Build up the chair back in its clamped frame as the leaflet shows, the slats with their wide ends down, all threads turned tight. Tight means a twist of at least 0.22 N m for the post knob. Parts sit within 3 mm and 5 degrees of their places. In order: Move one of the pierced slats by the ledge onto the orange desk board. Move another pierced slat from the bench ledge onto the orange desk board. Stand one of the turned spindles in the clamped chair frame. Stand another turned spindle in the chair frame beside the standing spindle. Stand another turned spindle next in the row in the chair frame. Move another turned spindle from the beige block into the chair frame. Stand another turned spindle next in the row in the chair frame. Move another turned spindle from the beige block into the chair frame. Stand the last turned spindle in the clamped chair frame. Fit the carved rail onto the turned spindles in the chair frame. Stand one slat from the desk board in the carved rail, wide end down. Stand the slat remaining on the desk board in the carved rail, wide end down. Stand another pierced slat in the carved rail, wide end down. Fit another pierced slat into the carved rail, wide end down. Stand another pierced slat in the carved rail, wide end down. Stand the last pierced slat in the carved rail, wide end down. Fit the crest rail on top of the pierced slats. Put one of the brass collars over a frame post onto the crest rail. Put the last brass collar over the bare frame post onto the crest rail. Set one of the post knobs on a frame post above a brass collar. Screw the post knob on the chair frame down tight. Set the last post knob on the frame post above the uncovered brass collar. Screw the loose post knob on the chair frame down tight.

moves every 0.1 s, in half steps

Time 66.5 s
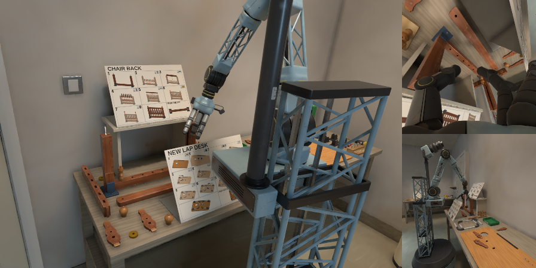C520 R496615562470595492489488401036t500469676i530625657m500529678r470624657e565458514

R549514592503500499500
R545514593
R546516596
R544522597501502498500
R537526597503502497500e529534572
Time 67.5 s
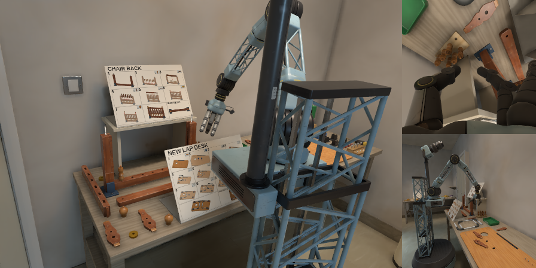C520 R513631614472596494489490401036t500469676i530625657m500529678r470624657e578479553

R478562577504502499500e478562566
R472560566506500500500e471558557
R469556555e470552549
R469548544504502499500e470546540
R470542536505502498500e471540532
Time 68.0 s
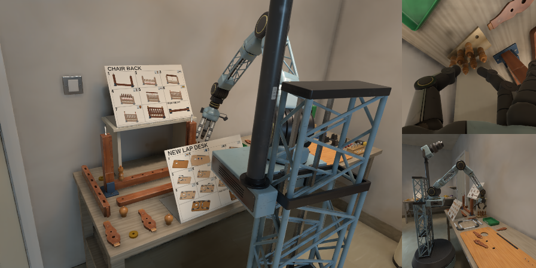C520 R507647631473596496488493401036t500469676i530625657m500529678r470624657e572495569

R475534527e477532523
R482526521e481524517
R490514511502500501500
hold
hold
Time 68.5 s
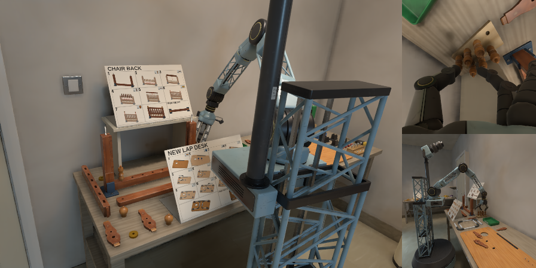C520 R503653636474596498488495401036t500469676i530625657m500529678r470624657e568501573

R500500500
hold
hold
R498512499
R498528499
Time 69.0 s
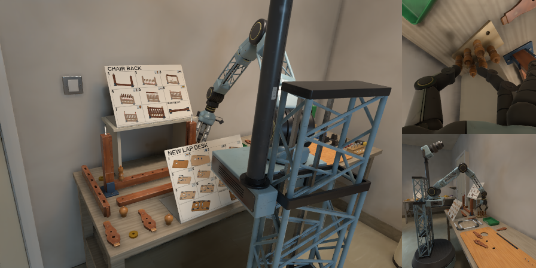C520 R503654636474596498488495401036t500469676i530625657m500529678r470624657e568502574

R499536502
R499534502
R500528500502500501500
R501524498
R500514500
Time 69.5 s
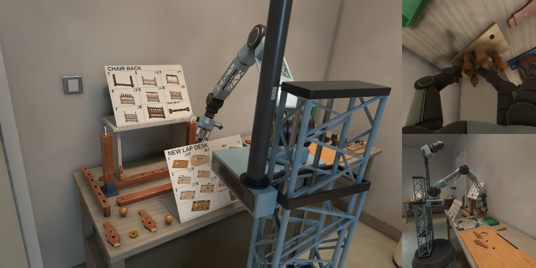C520 R502663636473596499488495401036t500469676i530625657m500529678r470624657e568507578

R500504500
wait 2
Rt500501500m500500501
Rt500505500m500496500
Rt500508500m500492500
Rt500510500m500489500
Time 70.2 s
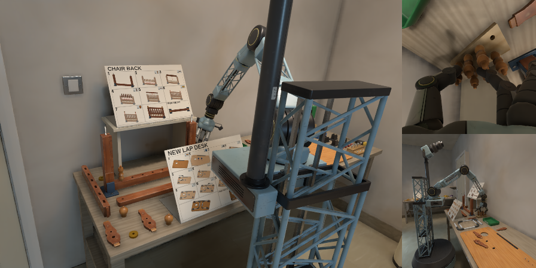C520 R502663636473596499488496401030t500472676i530625657m500526678r470624657e568507578

Rt500502499i500499501m500496499r500499501
Rt500500501i500501500m500500501r500501500
Rt500503499i500499501m500495498r500499501
Rt500508498i500494505m500488496r500494505
Rt500512496i500491508m500482493r500491507
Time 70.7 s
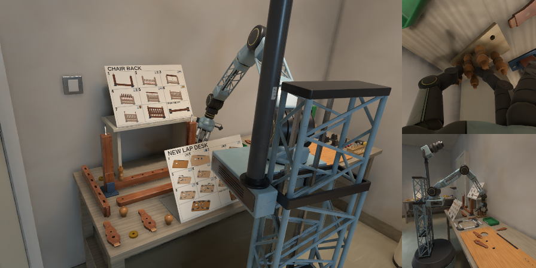C520 R502663636473596499488496401020t500476676i530622660m500520678r470621660e568507578

Ri500492507r500492506
R500496500t500511496i500494505r500495504
R500480500t500511496i500494504r500497502
R501460498i500495503
R508446496i500497502r500499501
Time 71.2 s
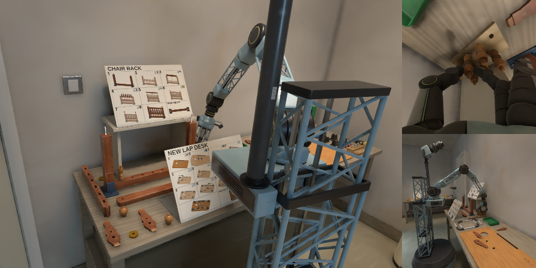C520 R502659636473596499488496401019t500477675i530607671m500519677r470609670e568504576

R515444495r500497502
R522440493e512454466
R528434489500500500500e516450461
R533422486502502501500
R540414485
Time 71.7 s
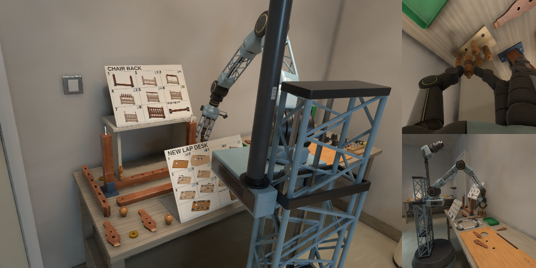C520 R509641634473596500487497401018t500477675i530605672m500519677r470606671e574491566

R544408484
R541406481500500500500
R537404473500502500500
R531406460500504500500
R518416445498506499500e504440414
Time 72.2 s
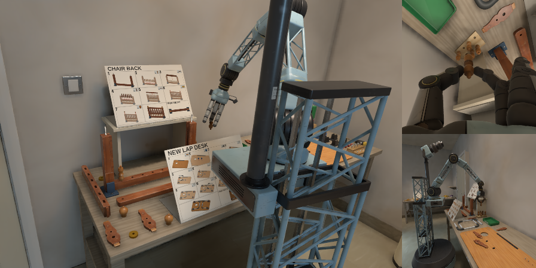C520 R519615627473596502485498401018t500477675i530606672m500519677r470606671e582474547

R503426429498506499500e492442410
R486444416498508499500
R475460406496510499500
R463476403496510499500
R453488402496510499500
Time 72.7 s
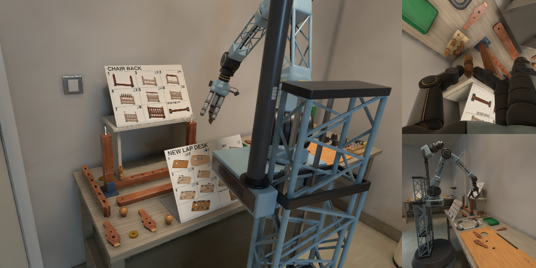C520 R515601604473596503477497403018t500477675i530606672m500519677r470606671e578461523

R450496403496510499500
R449502407496510499500
R446506408496508499500
R444508409496508499500
R438514414496506499500
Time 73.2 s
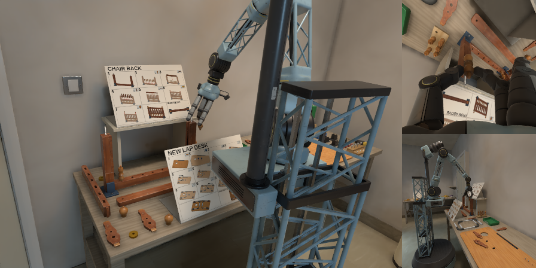C520 R500602578475597504468495406018t500477675i530606672m500519677r470606671e571456509

R433520420498506499500
R429528427498504499500
R425532432
R421540442
R420544452
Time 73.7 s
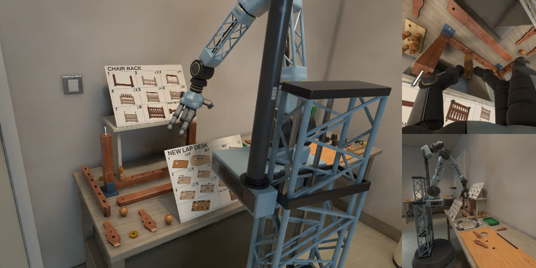C520 R480610559476597503465494407018t500477675i530606672m500519677r470606671e561457511

R419548460499498502500
R419552466499496502500
R417556472499494502500
R415558477501494503500
R415560477502494501500
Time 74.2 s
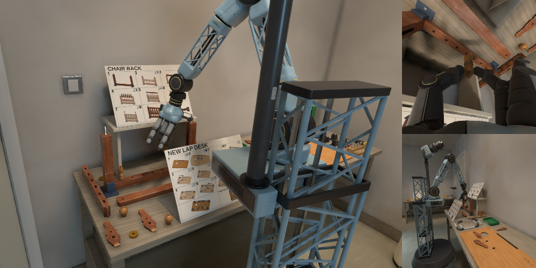C520 R457625550475597502468494405018t500477675i530606672m500519677r470606671e541466522

R415560477502492501500
R416560480501492503500
R418558481501494503500
R424552481501494503500
R430548483501494503500
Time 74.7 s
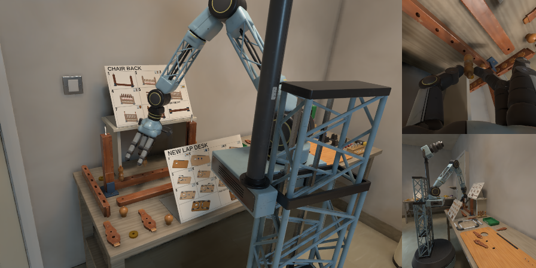C520 R435641544475597501474494404018t500477675i530606672m500519677r470606671e518479527

R441540487501496503500
R451534489502496501500
R463530491
R477526494
R490514498501500503500
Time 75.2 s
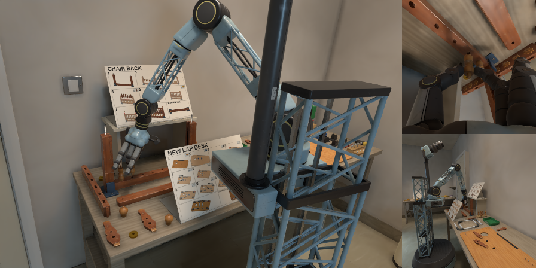C520 R422651541475597501477495403018t500477675i530606672m500519677r470606671e505488527

R498504499
hold
hold
hold
R502504501
R501508503
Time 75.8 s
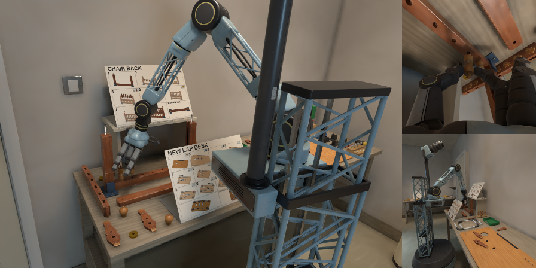C520 R422652541474597502477495403018t500477675i530606672m500519677r470606671e505489527

R499510502
R500510500
R501512498
R502512501
R500512500
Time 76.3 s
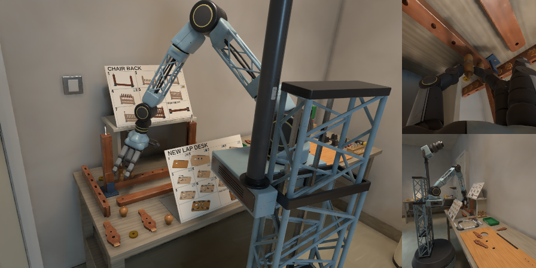C520 R422655541474597502477495403018t500477675i530606672m500519677r470606671e503491528

R500510500
R500510500
R502510501
R502508501
R500500500
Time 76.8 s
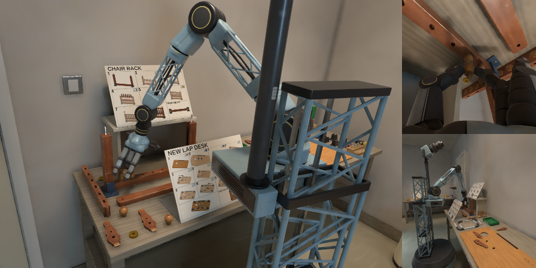C520 R422657541474596502478495403018t500478675i530606672m500520677r470606671e502492528

hold
hold
hold
hold
hold
R501500503t500506498i500501499m500491497
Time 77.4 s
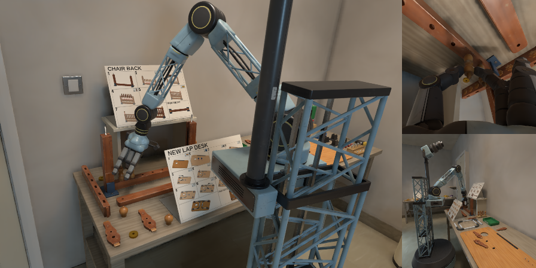C520 R422657541474597502477495403018t500478675i530606672m500519677r470606671e502492528

Rt500501500i500501500m500499500
Rt500499500m500501500
R500500500500498500500i500502499
Rt500499500
R500496500500500500500t500498500i500499501m500501500
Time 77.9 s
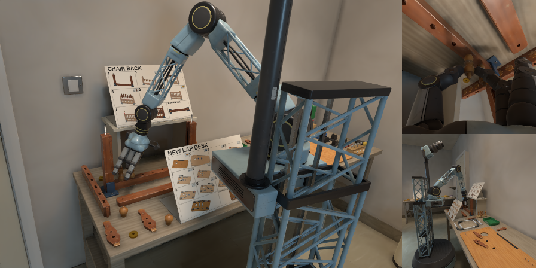C520 R422657541474597501478495402022t500476675i530606671m500522678r470606671e502492528

R501478498t500495500i500499500m500504500
R504458499t500492500i500509494m500508500r500509494
R523446508500498500500t500494500i500512491m500506500r500510493
R547446517502496501500i500512491
R569448527502494501500i500514489r500506495
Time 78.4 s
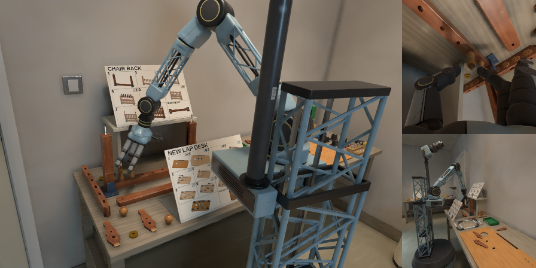C520 R427646543474596502479496402036t500469676i530611668m500528678r470615666e511484528

R583448530502492501500i500513490r500505496
R588450534502492501500r500505496
R588452534502492501500i500505495
R582454532502492501500i500503497r500505496e582462498
R576456530502494501500r500505495e576464491
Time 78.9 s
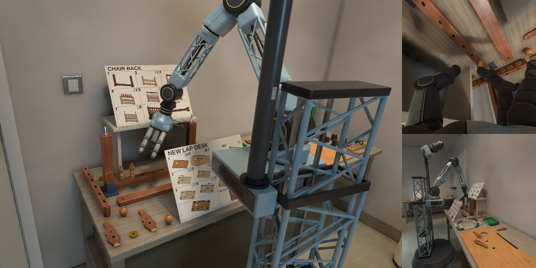C520 R450633551472596502487498401036t500469676i530623658m500529678r470620661e535472530

R571458526503496499500e575470493
R571462528503496499500r500504496e574474495
R567464527e573478493
R561466524499498502500e567480492
R556470522501498503500e563482491
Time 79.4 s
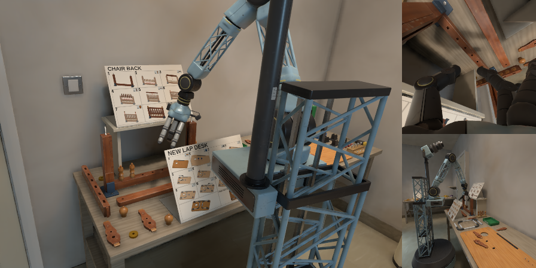C520 R468622559471596503490500401036t500469676i530624657m500529678r470621661e555465527

R554472522501498503500e559484490
R552472521501498503500
R552472521r500505496
R554474522499500502500
R556476522
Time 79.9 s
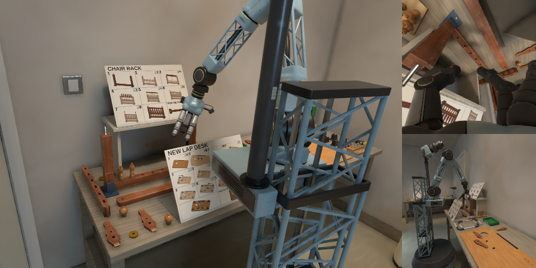C520 R483614564469595504491501400036t500469676i530624657m500529678r470624658e571461523

R562476529498498499500r500501499
R566480535497498497500
R565496549496500494500
R558516564498498495500
R541534579498496495500
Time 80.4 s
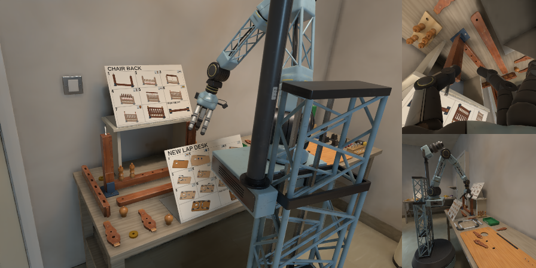C520 R500612576471596501493499400036t500469676i530624657m500529678r470625657e582461524

R527540589499496497500
R516542595500494500500
R513540598500492500500
R512542600501492503500e512556579
R511544600502494505500e514558573
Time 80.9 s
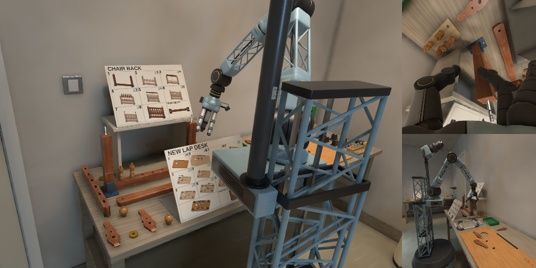C520 R506623602471596498499497400036t500469676i530624657m500529678r470625657e588475548

R508546590504498508500e520558569
R507548586504502508500e525560565
R506548583499506508500e523566566
R504550578494510506500
R490558556492512504500
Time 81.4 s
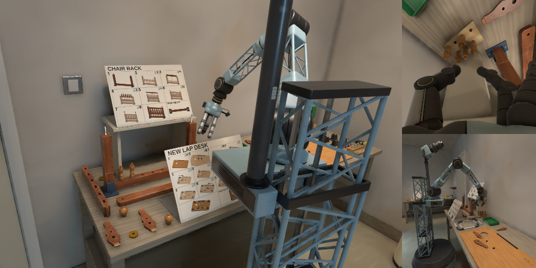C520 R507637625465594496497495400036t500469676i530624657m500529678r470625657e593494567

R473564528496512501500
R460556505500510500500
R459544489504506499500
R466534481505504498500
R472524483504504499500
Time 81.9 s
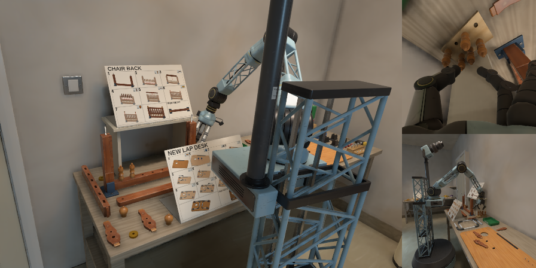C520 R499651627466594498490494401036t500469676i530624657m500529678r470625657e584502575

R484512490
hold
hold
hold
R498514499501500498500
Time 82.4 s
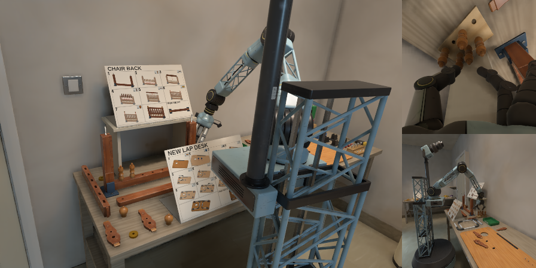C520 R497653626465594499489495401036t500469676i530624657m500529678r470625657e582502575

R499530497
R497538497
R499536497
R499530497
R499524497
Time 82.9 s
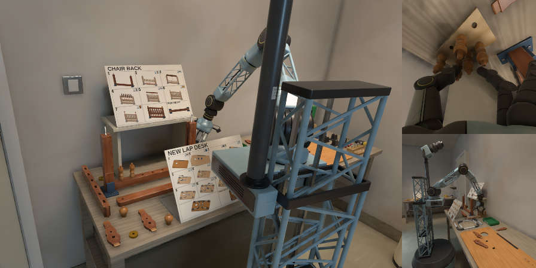C520 R496662625466594499489495401036t500469676i530624657m500529678r470625657e580507578

R498514499
hold
hold
hold
Rt500503500m500498500
Rt500506500m500494500
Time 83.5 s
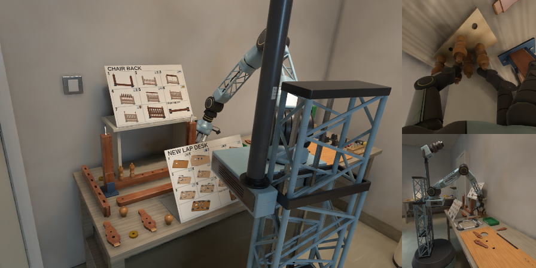C520 R496663625466594500489496401035t500470676i530624657m500528678r470625657e579509579

Rt500510500m500491500
Rt500501500m500499500
Rt500505499i500497503m500493498r500497502
Rt500501500i500501500m500499500r500499500
Rt500504501m500497501r500501499
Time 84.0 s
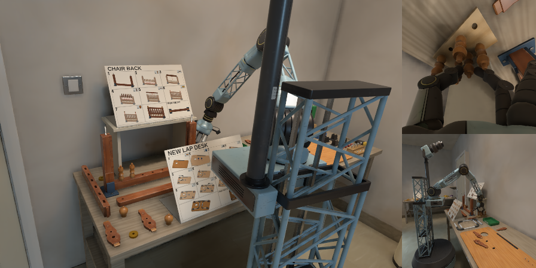C520 R496663625466594500489496401022t500476675i530624657m500521677r470623658e579509579

Rt500501500i500501499m500500501
Rt500504498i500498502m500493497r500498502
Rt500508496i500494505m500486494r500493506
R501490498t500509496i500491507m500484493r500493506
R503470499t500510497i500491507m500485495r500492506
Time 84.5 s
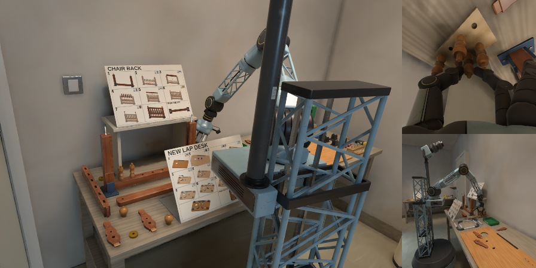C520 R496662625466594500489496401018t500477675i530617664m500519677r470619662e579508579

R507454498499500502500i500492506m500485495r500492506
R513448498497498503500i500492505r500492506
R522444497495496507500i500492505r500492505e549478482
R525438496495494509500i500492505r500492505e561480480
R527430495494494511500i500492505r500492505
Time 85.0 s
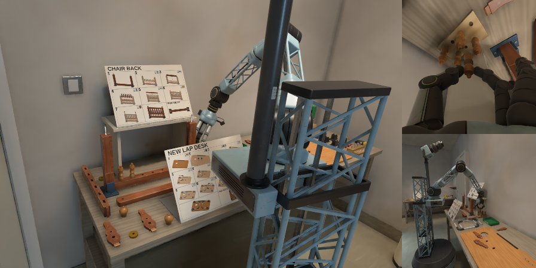C520 R501646624461592496492492401018t500478675i530605671m500519677r470607670e589501573

R528422493492492510500i500492504r500492505
R527414491491492512500i500495502r500492505
R522406491491492512500
R516400491491494507500i500496502r500496502
R505396493492496505500e521464461
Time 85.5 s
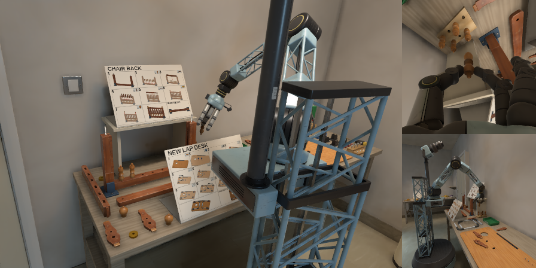C520 R507621622455588487499485401018t500478675i530597675m500519677r470598676e606494564

R499394491494496504500
R505392487497494503500
R512394490499492502500
R519396501499490502500
R528410527498488506500i500499500r500499500
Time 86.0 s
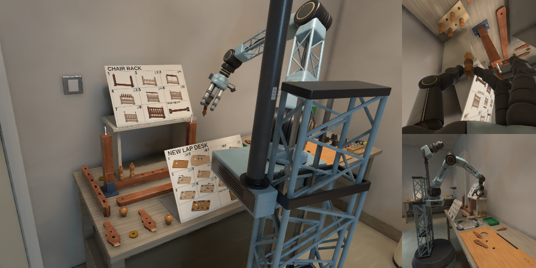C520 R510592621453587484506484401018t500478675i530595676m500519677r470597676e609483551

R538428559495486509500
R519444554494490506500
R476452515494500500500r500499500
R436458466498508495500e453462477
R421470435503512491500
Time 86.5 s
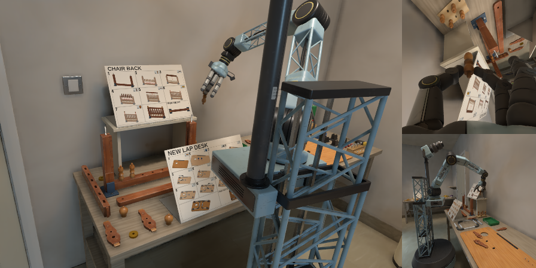C520 R505578623453586480507481402018t500478675i530594676m500519677r470595676e608483552

R423486425506514489500
R427496420505514491500
R431512420503512492500
R440534421503510492500
R445550423504506495500
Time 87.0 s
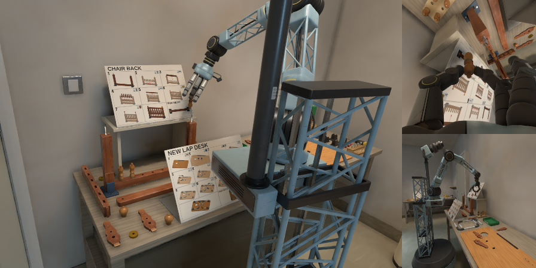C520 R486582602458590489495485401018t500478675i530594676m500519677r470595676e594470539

R449558424503504497500
R453560425501504496500
R453562425501504496500
R453562425503504497500
R454562428503504497500
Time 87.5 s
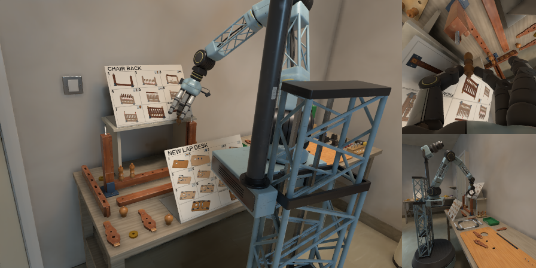C520 R473599582461592493490488401018t500478675i530594676m500519677r470595676e582468537

R451562429503504497500
R453562430503504497500
R453562432504502495500e438508507
R453564432503504497500e440516519
R452566440503504497500e437522522
